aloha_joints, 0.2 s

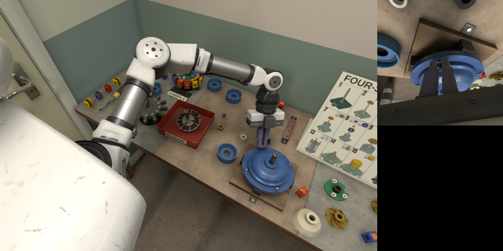R joints -20 110 110 86 39 73 -87, 695 -258 879, -37 -26 -89, 59 -81 -1, 8. Torso joints 574. Base. Camera 199 -266 1499, 54 34 -77, 53 -85 -1
[-0.342, 1.927, 1.912, 1.502, 0.682, 1.276, -1.526, 0.07, 0.574, 0.000, 0.000, 0.000]

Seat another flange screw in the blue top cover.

[-0.343, 1.924, 1.913, 1.503, 0.685, 1.273, -1.522, 0.05, 0.574, 0.000, 0.000, 0.000]
